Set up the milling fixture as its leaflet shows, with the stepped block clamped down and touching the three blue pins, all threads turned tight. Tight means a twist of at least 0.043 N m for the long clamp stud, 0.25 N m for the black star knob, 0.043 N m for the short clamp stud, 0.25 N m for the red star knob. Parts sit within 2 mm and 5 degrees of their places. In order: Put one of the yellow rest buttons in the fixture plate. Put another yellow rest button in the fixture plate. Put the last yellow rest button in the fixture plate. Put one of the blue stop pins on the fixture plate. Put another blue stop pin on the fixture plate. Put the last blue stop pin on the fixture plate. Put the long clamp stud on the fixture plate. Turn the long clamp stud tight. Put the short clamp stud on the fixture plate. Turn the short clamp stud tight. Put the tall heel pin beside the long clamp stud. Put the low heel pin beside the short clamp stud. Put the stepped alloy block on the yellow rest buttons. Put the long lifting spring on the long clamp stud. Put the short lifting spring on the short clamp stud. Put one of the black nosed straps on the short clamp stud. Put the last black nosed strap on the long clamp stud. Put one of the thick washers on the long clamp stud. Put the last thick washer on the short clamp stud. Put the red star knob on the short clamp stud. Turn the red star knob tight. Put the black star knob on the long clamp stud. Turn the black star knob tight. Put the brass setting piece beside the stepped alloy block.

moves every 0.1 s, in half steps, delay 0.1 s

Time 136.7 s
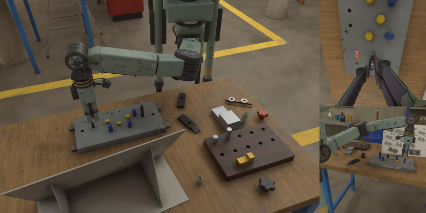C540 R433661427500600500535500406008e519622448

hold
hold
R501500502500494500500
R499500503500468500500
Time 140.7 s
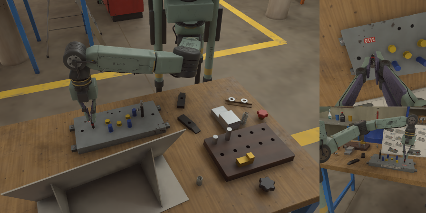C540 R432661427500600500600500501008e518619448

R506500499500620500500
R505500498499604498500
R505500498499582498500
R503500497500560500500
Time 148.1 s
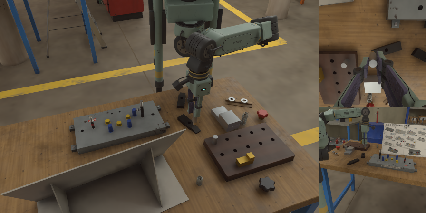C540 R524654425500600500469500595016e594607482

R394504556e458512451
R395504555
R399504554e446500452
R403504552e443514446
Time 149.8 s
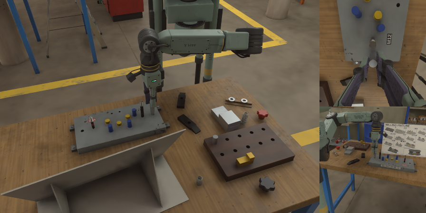C540 R487659444500600500469500595016e575609465

R500516500
hold
hold
R500500500500500500514
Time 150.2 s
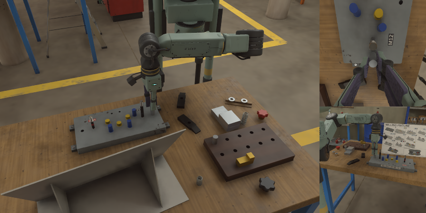C540 R487663444500600500469500595016e575611464

hold
hold
hold
hold
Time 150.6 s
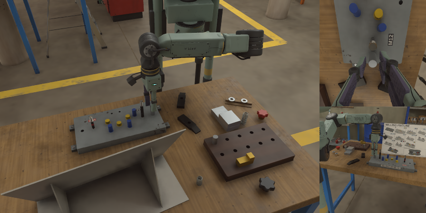C540 R487663444500600500469500595030e575611464

hold
R500490500
R500470500
R515458489
R540458471
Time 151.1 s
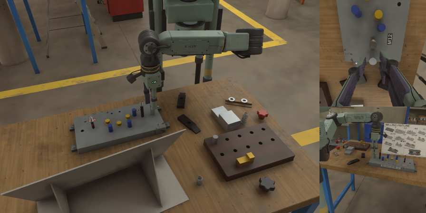C540 R488659444500600500469500595030e575610465

R567474453
R580494443
R586508438500500500504
R590512436
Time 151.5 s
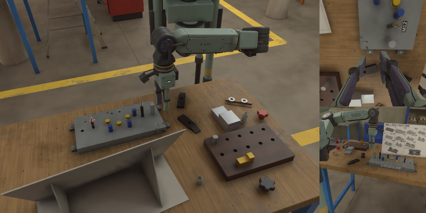C540 R501655435499600500469500595030e582611469

R590512436
R590512436
R590512436
R588512437499500498500
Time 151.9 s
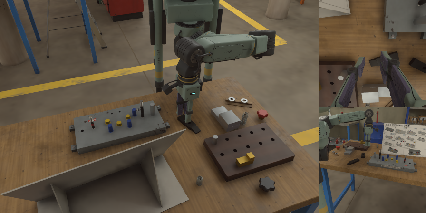C540 R520657421499600500469499595034e590616474

R584512438
R582512439
R569510449
R548506465
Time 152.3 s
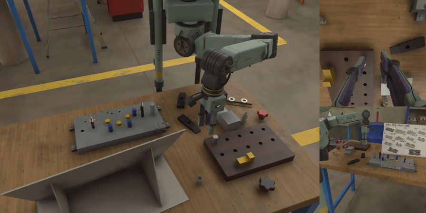C540 R537660409499600501469499595034e594620476

R528504479e500486504
Re500486504
R502498499
R500500500
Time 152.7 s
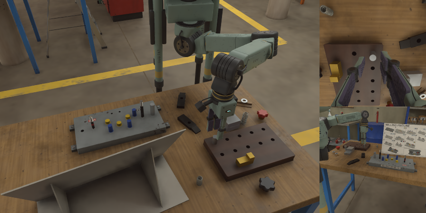C540 R542660405500600500469500595034e594619477

hold
R500510500
R500526500
R500536500
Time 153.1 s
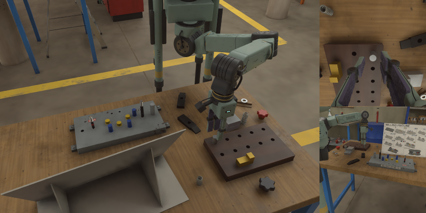C540 R543661405500600500469500595034e595619477

R500538500
R500528500
hold
hold
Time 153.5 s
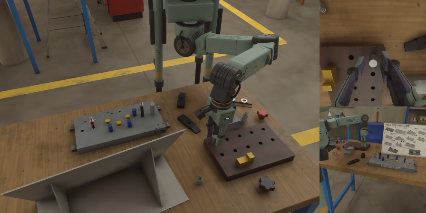C540 R543668405500600500469500595034e596623477

hold
R500500500500500500474
hold
hold
hold
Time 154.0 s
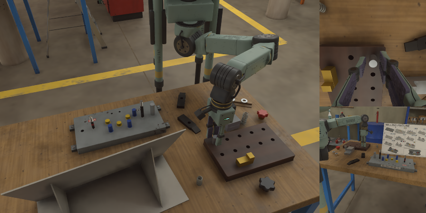C540 R543668405500600500469500595027e596623477

hold
hold
hold
hold
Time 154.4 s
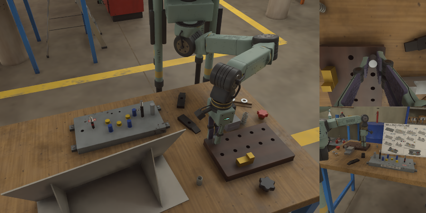C540 R543668405500600500469500595016e596623477

hold
hold
R498478501
R494454501
R465442505
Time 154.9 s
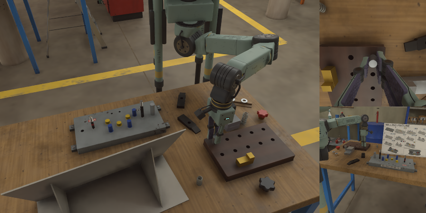C540 R543667405500600500469500595016e596622477

R432446510
R405462514
R391476516
R385486516
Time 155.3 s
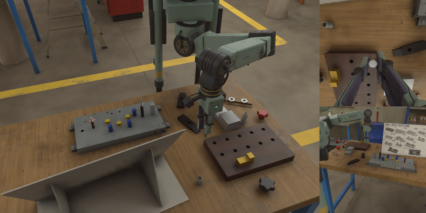C540 R531657407500600500469500595016e589616473

R383488517
R385488518
R385488518
R387488517
